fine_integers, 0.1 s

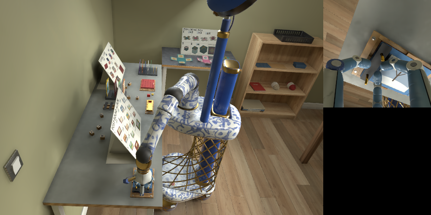R 219 593 20, 1 1 -100, 18 -98 0, 20, tips 0 -22 133, 12 9 132, -13 9 132. Base. Camera 67 1292 1060, 10 -80 -59, -98 -17 7
21880,59335,1966,-31233,-2810,-201,1991,0,-2247,13296,1237,901,13192,-1338,894,13201,0,0,0

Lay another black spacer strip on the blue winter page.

21879,59337,2010,-31222,-2811,-207,2255,0,-2447,13296,1337,1001,13192,-1438,994,13201,-1,-1,0
